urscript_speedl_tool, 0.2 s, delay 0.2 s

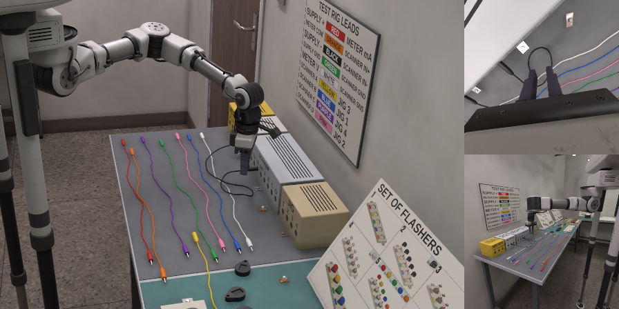R 78 861 1520, 1 100 0, -18 0 -98, 19. Base. Camera 946, 2 47 88, 100 -5 0

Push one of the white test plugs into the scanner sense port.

speedl(in_tool([0.056, 0.137, 0.003, 0.00, 0.00, 0.67]), a=5)
rq_move(211)
set_base([0.000, 0.000, 0.00])
